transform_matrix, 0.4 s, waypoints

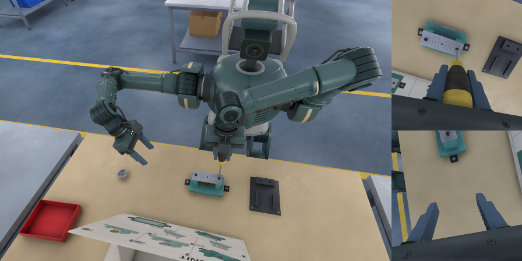R 324 -321 148, 1 50 -86, 100 1 1, 60. L 331 -57 210, -1 0 -100, -9 100 0, 29. Base. Camera 758 -59 790, -66 -13 -74, -18 98 -1
right matrix: -0.010 1.000 0.006 0.324 0.865 0.005 0.502 -0.321 0.502 0.010 -0.865 0.148; gripper: 0.060
left matrix: -0.996 -0.091 -0.006 0.331 -0.091 0.996 0.002 -0.057 0.006 0.003 -1.000 0.210; gripper: 0.029
base: 0.000 0.000 0.000

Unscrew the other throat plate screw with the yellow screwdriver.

right matrix: -0.006 1.000 0.001 0.325 0.862 0.005 0.507 -0.321 0.507 0.004 -0.862 0.148
left matrix: -0.523 -0.853 -0.004 0.330 -0.853 0.523 0.005 -0.055 -0.002 0.006 -1.000 0.207; gripper: 0.000
base: 0.001 0.000 -0.001
